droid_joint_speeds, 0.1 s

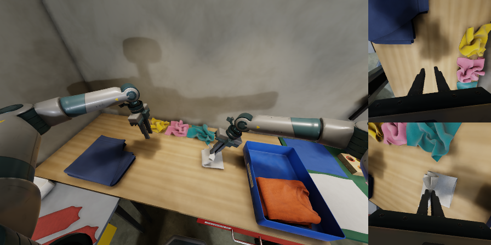R joints 86 36 -105 101 -85 53 58, 587 -81 82, -3 39 -92, 5 -92 -39, 8. L joints 82 54 -84 105 -90 85 -40, 587 295 168, 0 -14 -99, 100 0 0, 30. Torso joints 743. Base. Camera 140 15 677, 75 12 -65, 16 -99 0

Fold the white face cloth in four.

[-0.29, 0.21, 0.13, -0.16, 0.29, -0.22, -0.61, 0.96, 0.00, 0.00, 0.00, 0.00, 0.00, 0.00, 0.00, 0.76, 0.001, 0.000, 0.000, 0.00]
